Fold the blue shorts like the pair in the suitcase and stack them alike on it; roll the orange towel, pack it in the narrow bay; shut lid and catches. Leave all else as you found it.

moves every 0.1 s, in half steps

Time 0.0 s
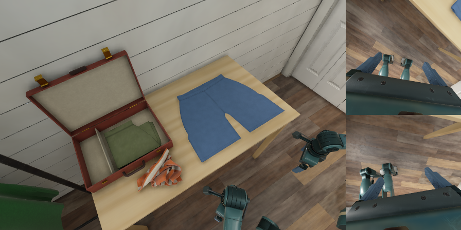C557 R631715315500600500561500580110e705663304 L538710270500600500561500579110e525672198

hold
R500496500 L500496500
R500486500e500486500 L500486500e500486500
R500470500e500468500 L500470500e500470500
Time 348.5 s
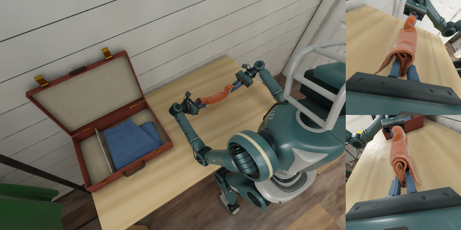C557 R577729441421543456454505589014e653725399 L532730415579543543553488416018e526726329

hold
hold
hold
R503512503501500496500 L497512500499500504500
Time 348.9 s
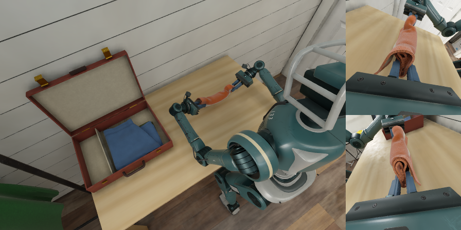C557 R577729441421544456454505589014e653725399 L532730415579543543553488416018e526726329

R501522504503500492500 L496524501496500507500
R500528506504500490500 L496528504494500508500
R498526507504500490500 L496526504496500510500
R500524508504502490500 L494524506496500510500
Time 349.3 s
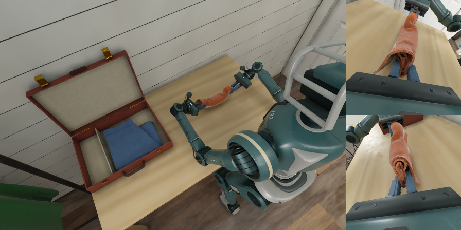C557 R577734442424549458454505589014e653725400 L532736416576549542553489416018e525726329

R498522510504502490500 L494524508494500508500
R497522511504500490500 L493522510494498508500
R496520513502500490500 L493520510494498508500
R494518514500502492500 L491518511494498506500
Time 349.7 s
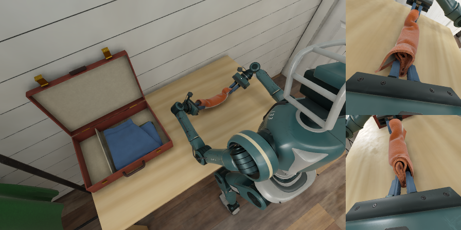C557 R575738444427554459455506589014e652724401 L531740418573554541555488417018e525725330

R493518515500504492500 L488518514494498506500
R493518518502502490500 L488518517494498506500
R493514518 L487514518494498506500
R496510513500502494500 L491508511
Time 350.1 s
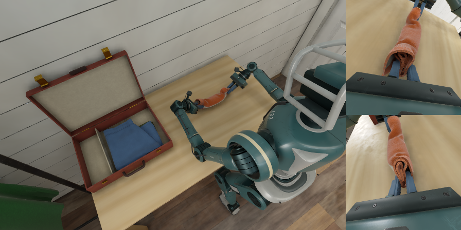C557 R573742447429557460456508590014e650722404 L529743422571558539556486418018e523723333

L494504503
hold
R503502503501500499500
L497500500
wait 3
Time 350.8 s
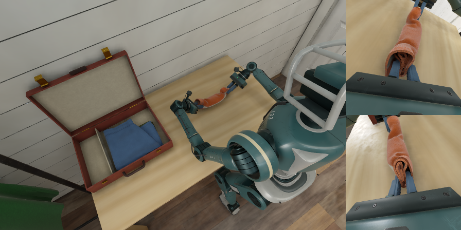C557 R573742447429558461457507590014e649722404 L529744422571558539556486418018e523723334

L499500499499500501504
L499500496
L499500496499500501510
L500500497
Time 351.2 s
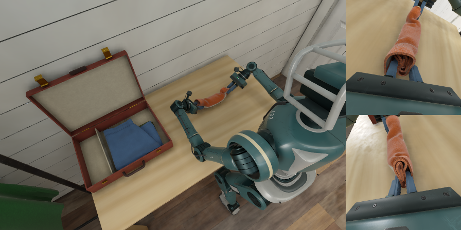C557 R573742447429558461457507590014e650722404 L529744421571559539556486419031e523723334

hold
hold
hold
L496500499
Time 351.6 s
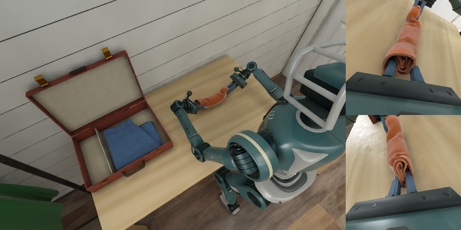C557 R574742447429558461457507590014e650722404 L529744421571559539556486419032e523723333

L492500497
L485500493
L478498488
L472498485
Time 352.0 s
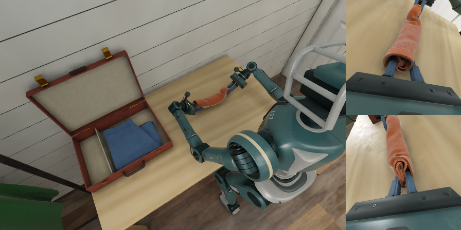C557 R574742447429558461457507590014e650722404 L525743419571559539556486419032e522723333

L471498484
L471498484
L471498484
L475496485
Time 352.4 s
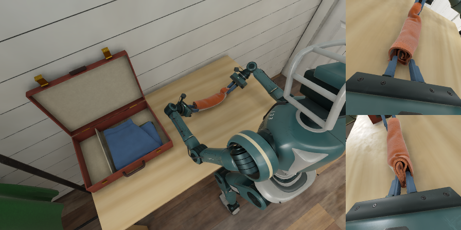C557 R574742447429558461457507590014e650722404 L519743416571559539556486419032e519722331

L478496488500500500504
L482488490499500504500
L485478493497500506504
L487466493497500508500
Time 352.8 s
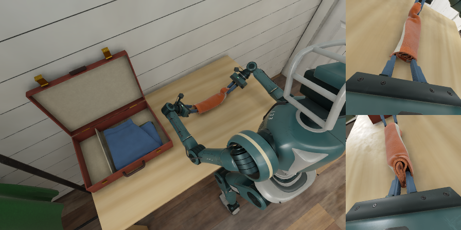C557 R574742447429558461457507590014e650722404 L516739414569561539557487419040e516721330

L489464494496500507500
L494476497497500506500
L499490499
hold
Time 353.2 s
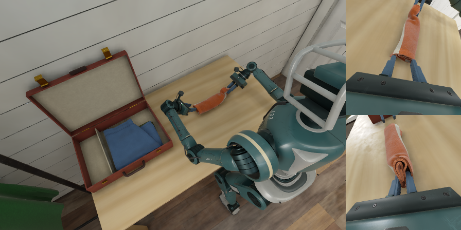C557 R574742447429558461457507590014e650722404 L514735413567564538557488419040e514720330

L500500500
L503498503499500501507
L514486509494502511500
L528472515491504522511e486484511
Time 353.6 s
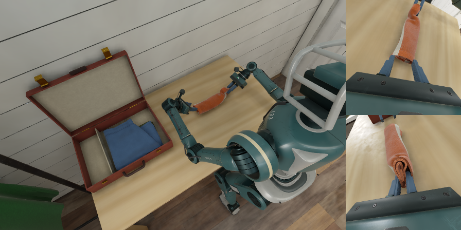C557 R573742447429558461457507590014e650722404 L516733414564569535557489419052e514719331

L535466519491504528500e474474514
L535468519490504527507e474470519
L536474520490504527500e484472529
L536478520488504528508e488470534
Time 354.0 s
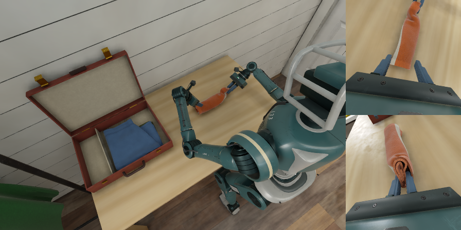C557 R574742447429558461457507590014e650722404 L524727418549583528557494418067e510714335

L538484519488506528500e488464537
L538490519487506527504e489462538
L538496519490506524500e499468540
L539498521491504522504e505470540
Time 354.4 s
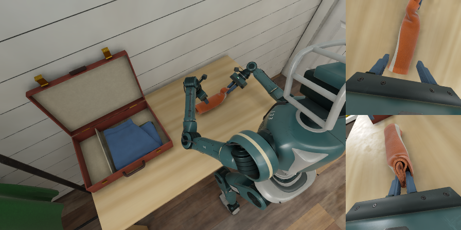C557 R574742447429558461457507590014e650722404 L532725422533592519554498416078e508706343

L539500521490504521500e505466540
L539502521490504521505e508464543
L539504521490504521500e518468544
L539504521490504521504
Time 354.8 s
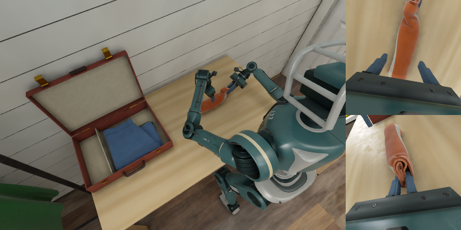C557 R574742447429558461457507590014e650722404 L541726426518598511552500414087e510699352

L541506522490506521500
L541510522490506521505e536472546
L541514522490504521500e539470546
L538514522490504518500
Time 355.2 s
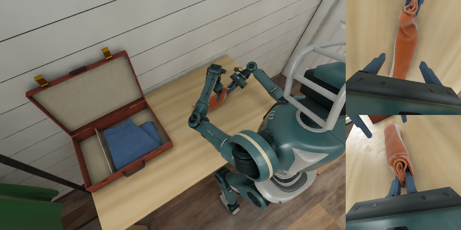C557 R574742447429558461457507590014e650722404 L549728431503600502549500413093e518693362

L525510515493504513500
hold
hold
hold
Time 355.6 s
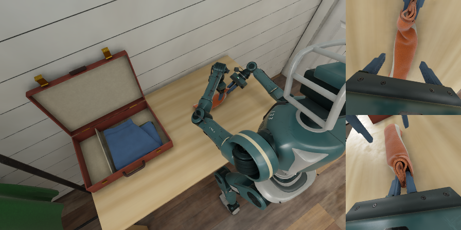C557 R573742447429558461457507590014e650722404 L551729432500600500547500412093e522691365

L504518499
L507536499
L507544496
L506540497
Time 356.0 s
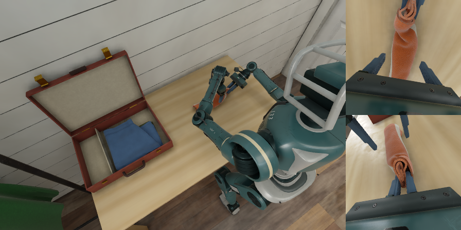C557 R574742447429558461457507590014e650722404 L553736432500600500547500412093e523694364

L501542499
L500542500
L501542499
L501542499
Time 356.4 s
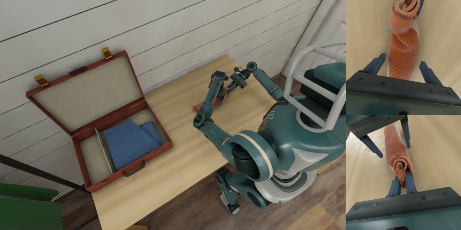C557 R574742447429558461457507590014e650722404 L553745431500600500547500412093e524698363

L500532500
L500522500
hold
L500504500
